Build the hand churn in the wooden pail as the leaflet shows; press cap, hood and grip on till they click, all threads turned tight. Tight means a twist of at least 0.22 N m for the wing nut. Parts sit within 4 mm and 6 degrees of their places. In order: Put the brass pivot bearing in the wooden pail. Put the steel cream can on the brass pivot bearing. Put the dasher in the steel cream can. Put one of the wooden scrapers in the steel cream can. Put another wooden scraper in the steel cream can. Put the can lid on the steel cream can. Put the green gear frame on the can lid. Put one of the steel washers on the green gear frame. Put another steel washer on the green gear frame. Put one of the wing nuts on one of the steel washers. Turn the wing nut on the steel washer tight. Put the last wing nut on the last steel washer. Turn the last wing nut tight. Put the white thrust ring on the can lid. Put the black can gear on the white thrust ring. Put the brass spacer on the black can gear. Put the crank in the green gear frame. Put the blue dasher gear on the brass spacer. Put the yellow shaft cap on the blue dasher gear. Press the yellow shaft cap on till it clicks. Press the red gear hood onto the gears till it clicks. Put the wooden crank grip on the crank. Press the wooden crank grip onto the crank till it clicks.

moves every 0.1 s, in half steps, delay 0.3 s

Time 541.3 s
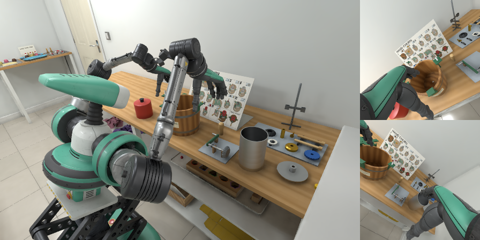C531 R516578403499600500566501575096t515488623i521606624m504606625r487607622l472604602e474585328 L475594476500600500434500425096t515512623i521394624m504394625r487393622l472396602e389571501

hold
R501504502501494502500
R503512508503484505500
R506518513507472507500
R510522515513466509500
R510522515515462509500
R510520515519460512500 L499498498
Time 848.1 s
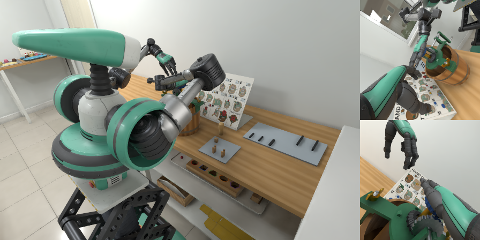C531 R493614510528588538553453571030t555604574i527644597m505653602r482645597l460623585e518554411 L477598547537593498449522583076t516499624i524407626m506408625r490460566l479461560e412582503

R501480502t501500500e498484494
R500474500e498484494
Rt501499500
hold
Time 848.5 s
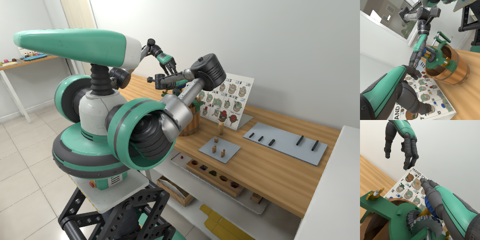C531 R493613509527589536553455572029t555604574i527644597m505653602r482645597l460623585e519554411 L477599548536593497449522583076t516499624i524407626m506408625r490460566l479461560e412582503

hold
hold
hold
R501476497 L490500499500490500500t499498500i500502500m500503500
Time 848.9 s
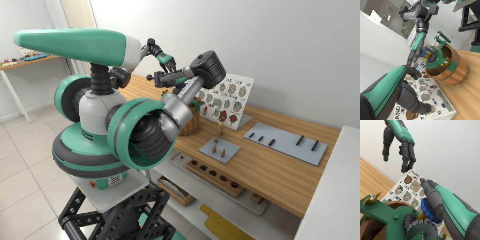C531 R493610509528588537553453571030t555604574i527644597m505653602r482645597l460623585e518552410 L477599548537593497449522583076t516499624i524407626m506408625r490460566l479461560e412582503

R506454494 L478502499499476503500t499492500i500507500m500508500
R527442483 L467506500500462504500t500488500i500511500m500512500
R552448470500498500500e537472446 L461506498500452504500t500489500i500511500m500512500
R583456452500494500500e555472418 L461506498498444504500t500490500i500510500m500505500
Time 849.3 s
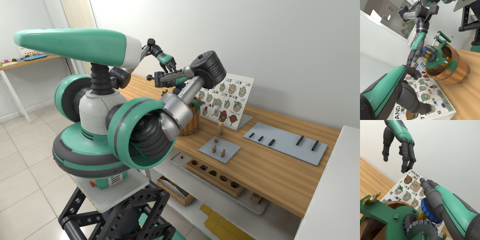C531 R493609509528588537553453571030t556604574i527644597m505653602r482645597l460623585e519551410 L477599548536593498447522582075t515498624i524408626m506408625r490460566l479461560e410583503

R605466441498492501500e566484399 L465504496498440504500t500497500i500505500m500505500
R614476433498490501500e569500385 L469502496498440504500t500498500i500504500
R614480433498488501500e562508381 L470502498498440504500t500501500i500501500m500501500
R614488433497486499500e552516377 L470504498496440505500t501487498i499508499m500506498r500500499l500500498
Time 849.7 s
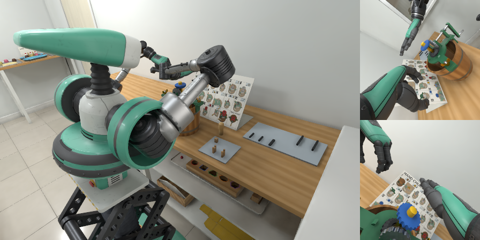C531 R502598504527588538551453572030t556604574i527644597m505653602r482645597l460623585e525546399 L469600549532594509423520561050t515486625i524421626m506421625r490460566l479461560e394597503

R614488433498488501500e540520380 L471502499496438505500t500498500i500501500m500501500r500500501l500500499
R613496431498488501500e530528386 L473506498495438503500t500491499i500504499m500505499r500500499
R614494433498488501500e518526394 L476504499495440503500t499504501i500497500m500498501r500500501l500500501
R608498434498490501500e510526406 L477506501495440503500
